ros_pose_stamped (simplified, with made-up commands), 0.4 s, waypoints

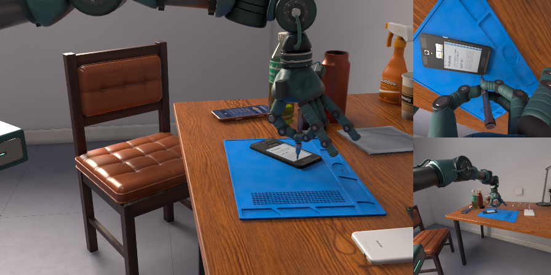R 673 480 64, 9 0 -100, 100 -1 9, 0, tips 0 -10 127, 35 104 128, 12 6 130, -12 6 129, -35 90 140. Camera 1051 -299 404, -57 73 -37, 79 61 -1
pose: {position: {x: 0.6732, y: 0.4801, z: 0.0638}, orientation: {x: 0.710, y: 0.702, z: 0.030, w: 0.032}}
gripper: {position: 0.0000}
thumb: {thumb_x: 0.0000, thumb_y: -0.0101, thumb_z: 0.1273}
index: {index_x: 0.0345, index_y: 0.1036, index_z: 0.1279}
middle: {middle_x: 0.0115, middle_y: 0.0059, middle_z: 0.1296}
ring: {ring_x: -0.0115, ring_y: 0.0060, ring_z: 0.1294}
little: {little_x: -0.0345, little_y: 0.0895, little_z: 0.1397}

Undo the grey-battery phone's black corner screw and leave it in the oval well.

pose: {position: {x: 0.6750, y: 0.4778, z: 0.0623}, orientation: {x: 0.386, y: 0.922, z: 0.033, w: 0.020}}
gripper: {position: 0.0004}
thumb: {thumb_x: 0.0000, thumb_y: -0.0071, thumb_z: 0.1257}
index: {index_x: 0.0345, index_y: 0.1037, index_z: 0.1279}
middle: {middle_x: 0.0115, middle_y: 0.0034, middle_z: 0.1285}
ring: {ring_x: -0.0115, ring_y: 0.0030, ring_z: 0.1285}
little: {little_x: -0.0345, little_y: 0.0914, little_z: 0.1383}
